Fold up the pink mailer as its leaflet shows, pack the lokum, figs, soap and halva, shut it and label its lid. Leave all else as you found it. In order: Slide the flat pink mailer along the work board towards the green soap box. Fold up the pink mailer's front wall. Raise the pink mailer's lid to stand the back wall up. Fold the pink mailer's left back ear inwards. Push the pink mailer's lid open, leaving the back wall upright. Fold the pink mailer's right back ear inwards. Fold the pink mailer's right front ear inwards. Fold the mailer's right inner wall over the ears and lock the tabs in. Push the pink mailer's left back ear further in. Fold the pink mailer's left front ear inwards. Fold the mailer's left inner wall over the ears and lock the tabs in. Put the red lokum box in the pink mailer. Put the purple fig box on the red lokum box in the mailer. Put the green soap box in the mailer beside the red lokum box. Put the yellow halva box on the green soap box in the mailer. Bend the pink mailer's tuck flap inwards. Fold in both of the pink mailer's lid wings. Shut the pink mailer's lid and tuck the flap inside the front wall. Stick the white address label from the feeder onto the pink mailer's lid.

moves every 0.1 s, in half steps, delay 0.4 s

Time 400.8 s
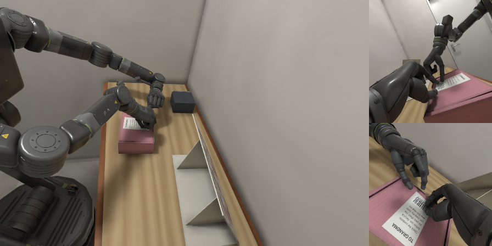C541 R485656414502599512594495532006t515537624i524557625m506559626r490540566l479539560e437604324 L486651433491563423481575564016t515475624i515431626m507457573r490460566l479461560e419612477

R493506513498500501500 L511438542t500518500i500482500
R493506529496500500500t500497501e494492544 L515438544t500518499i500483498
R492506545495500498500m501499499e489490560 L514446538t500513499i500489498
R490506549495500498500t503497501e485492560 L511460528
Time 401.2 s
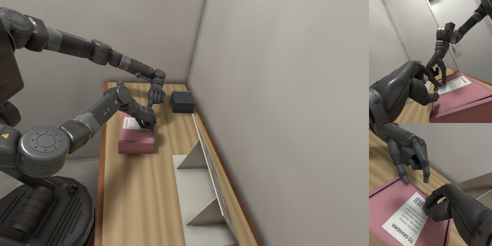C541 R485656415502599511594495532006t515536624i524557625m506558626r490540566l479539560e437604324 L487642438491563423481575564043t515493624i515413626m507457574r490460566l479461560e419608480

R475506534496500497500t504498501 L505480513i500496499
R459506517t505498501
R446506502t506497501
R442504493500500500500t505495502 Lt500501500
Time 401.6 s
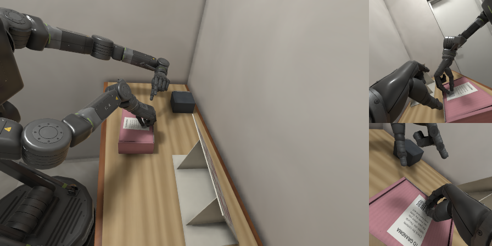C541 R485656421502600508594495533006t512536624i524557625m506557625r490540566l479539560e435602334 L490633446491563423481575564069t515511623i515397625m507457574r490460566l479461560e423603479

R440504489t503493502 L496496497
R441504488t501492502e501508488
R453504480e503506480
R467506468t499490502e505506472
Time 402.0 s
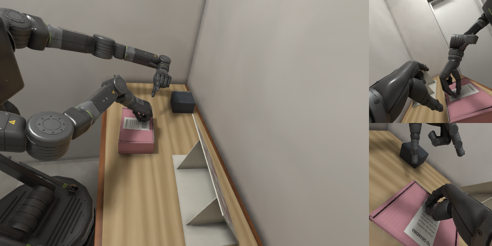C541 R477656424503600507594495533002t516540623i524557625m507557625r490540566l479539560e435604333 L491631447490563423481575564071t515512623i515394624m507457574r490460566l479461560e423603479

R489506458t497490502
R509506454t495489503
R531506470
R546508489t493492502
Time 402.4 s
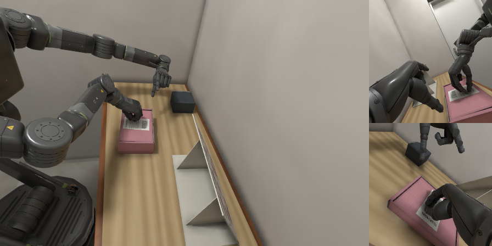C541 R468655422504600507594494533002t519540624i524557625m507557625r490540566l479539560e436605329 L491631447491563423481575564072t515512623i515394624m507457574r490460566l479461560e423603479

R555510500t493495500
R556510502t492501499
R545504499t494506498
R527492492t495509498
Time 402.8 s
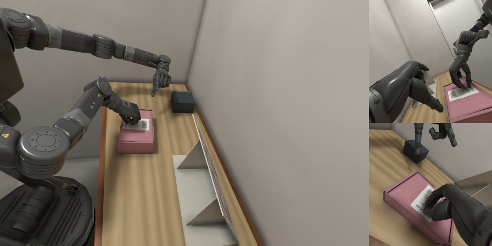C541 R472655416503600508594495533013t519529627i524557625m507557625r490540566l479539560e437604325 L490631447491563423481575564072t515512623i515394624m507457574r490460566l479461560e423603479

R507472480t498510498e510480485
R490454473t502507499
R481454469t504504500
R481464474
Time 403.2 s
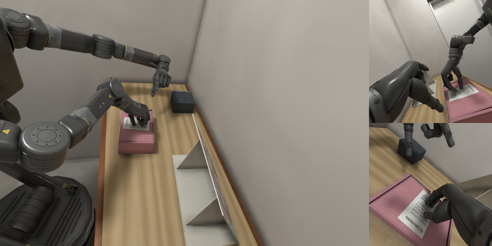C541 R480655416502600507594496533013t512529626i524557625m507557625r490540566l479539560e437603327 L491631447491563423481575564072t515512623i515394624m507457574r490460566l479461560e423603479

R489478483t502500500
hold
hold
hold
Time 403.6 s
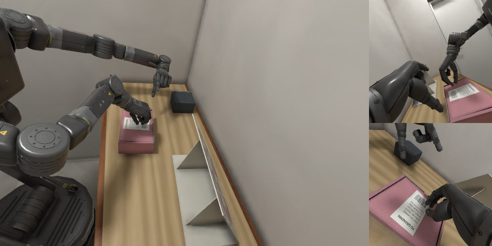C541 R479648411503600507594495533005t514537624i524557625m507557625r490540566l479539560e439599320 L491631447491563423481575564072t515512623i515394624m507457574r490460566l479461560e423603479

L496496497
hold
hold
hold
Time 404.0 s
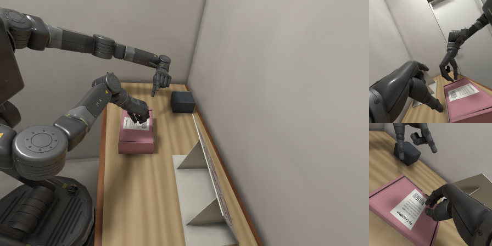C541 R478646410503600507594495533005t515537624i524557625m507557625r490540566l479539560e439599320 L491631447491563423481575564072t515512623i515394624m507457574r490460566l479461560e423603479

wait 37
R487486480t500497500i500503500m500503500
R476472460t500491500i500509500m500509500
R467460443t500486500i500514500m500514500
R460454435t500483500i500517500m500517500e505480438
R459452431t500482500i500518500m500518500e503476437
R459452431t500482500i500518500m500518500e501476438
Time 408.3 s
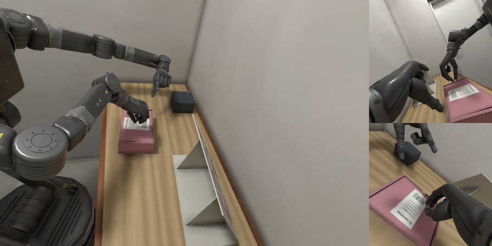C541 R476644408503600507594495533008t515535624i524558625m507558625r490540566l479539560e440598315 L491631447491563423481575564072t515512623i515394624m507457574r490460566l479461560e423603479

R459454431t500481500i500518500m500518500
R460454433t500481500i500517500m500518500
R466460446t500482499i500514500m500518500
R475470457t500487498i500509500m500514500
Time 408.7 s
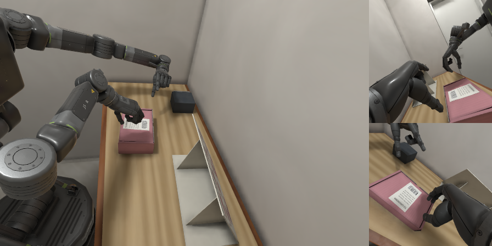C541 R469635395504600507594494533048t515516625i524579625m507579625r490540566l479539560e440594302 L491631447491563423481575564072t515512623i515394624m507457574r490460566l479461560e423603479

R485484476i500505500
Ri500504499
Ri500503499
hold
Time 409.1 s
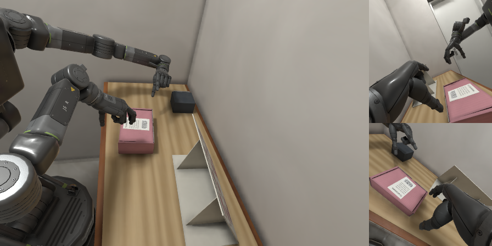C541 R461627382503600507594494533096t515491624i524601625m507604625r490540566l479539560e439591291 L491631447491563423481575564072t515512623i515394624m507457574r490460566l479461560e423603479

hold
hold
hold
hold
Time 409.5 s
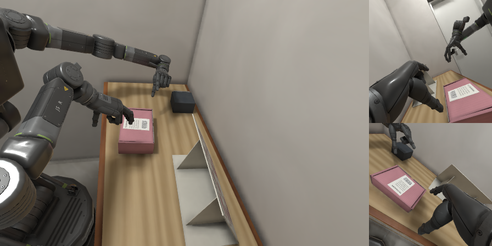C541 R460626381503600507594495533096t515488623i524605625m507607625r490540566l479539560e439591290 L491631447491563423481575564072t515512623i515394624m507457574r490460566l479461560e423603479

hold
hold
hold
hold
